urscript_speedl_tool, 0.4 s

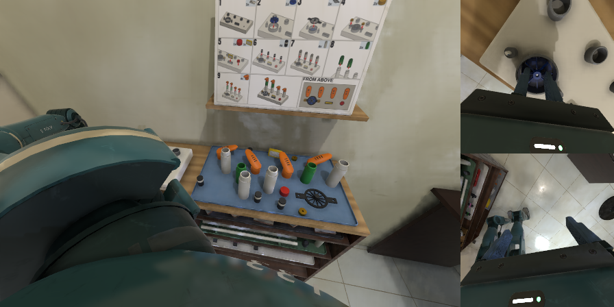R 427 277 -194, 0 100 0, 65 0 -76, 110. L -536 457 494, -6 98 19, 94 -1 34, 29. Base. Head 49 41. Camera 534, 0 66 75, 100 0 0

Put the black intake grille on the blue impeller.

speedl(in_tool([0.000, 0.000, 0.000, 0.00, 0.00, 0.00]), a=5) # right
rq_move(0) # right
speedl(in_tool([-0.012, 0.041, -0.099, 0.00, 0.00, 0.01]), a=5) # left
rq_move(172) # left
set_base([0.000, 0.000, 0.000])
set_head([0.00, 0.00])
